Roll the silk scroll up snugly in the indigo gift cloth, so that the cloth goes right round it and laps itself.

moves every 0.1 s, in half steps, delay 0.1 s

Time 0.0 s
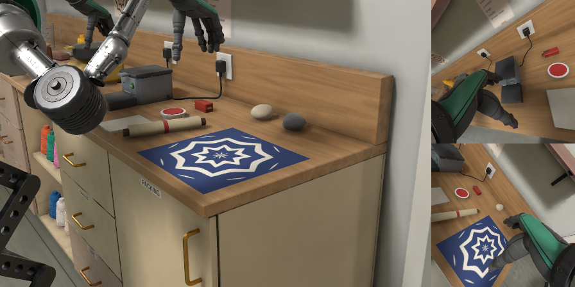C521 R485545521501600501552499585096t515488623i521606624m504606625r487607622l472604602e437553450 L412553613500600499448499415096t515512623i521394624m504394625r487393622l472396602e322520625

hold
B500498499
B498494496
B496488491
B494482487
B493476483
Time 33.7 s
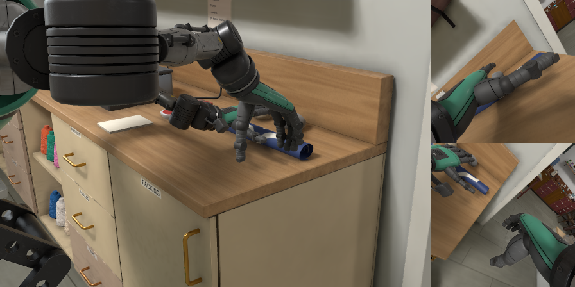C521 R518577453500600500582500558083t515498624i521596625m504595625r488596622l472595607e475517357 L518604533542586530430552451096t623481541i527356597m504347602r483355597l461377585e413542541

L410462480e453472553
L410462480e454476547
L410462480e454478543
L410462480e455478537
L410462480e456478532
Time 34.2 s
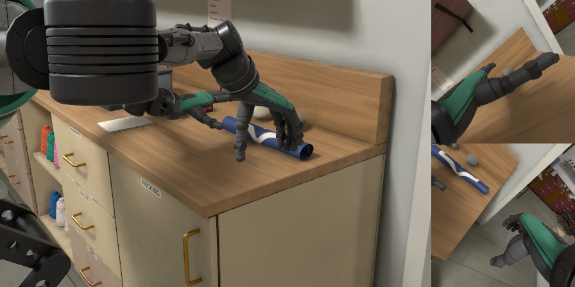C521 R518577453500600500582500558083t515498624i521596625m504595625r488596622l472595607e475517357 L495593527543585529430552451096t623481541i527356597m504347602r483355597l461377585e400535555

L416464481e461482528
L427470483e466486522
L447478488e476490514
L467486492e486492508
L486496496
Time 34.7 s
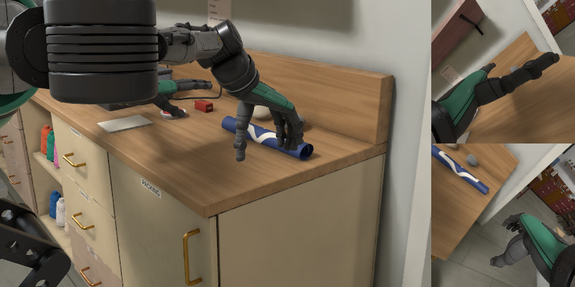C521 R518577453501600500582500558083t515498624i521596625m504595625r488596622l472595607e475517357 L476585523543585530430552452096t623481541i527356597m504347602r483355597l461377585e390530562

L496498500
hold
hold
hold
hold
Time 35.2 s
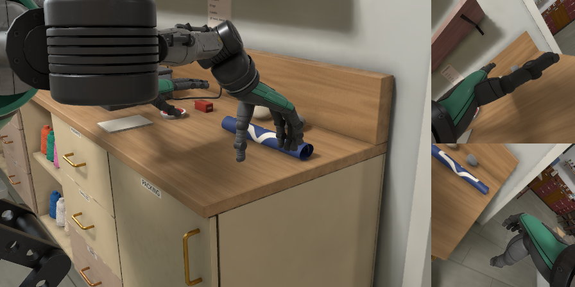C521 R518577453500600500582500558083t515498624i521596625m504595625r488596622l472595607e475517357 L475585523542586530429552451096t623481541i527356597m504347602r483355597l461377585e390530562

hold
hold
hold
hold
hold
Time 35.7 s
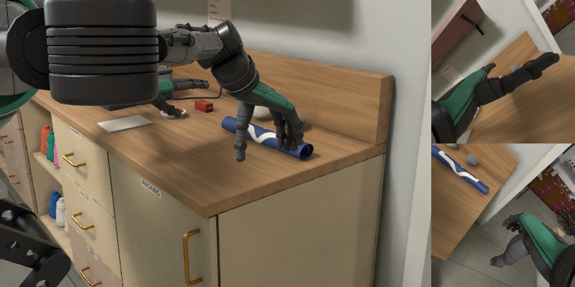C521 R518577453500600500582500558083t515498624i521596625m504595625r488596622l472595607e475517357 L475585523542586530429552451096t623481541i527356597m504347602r483355597l461377585e390530562

done
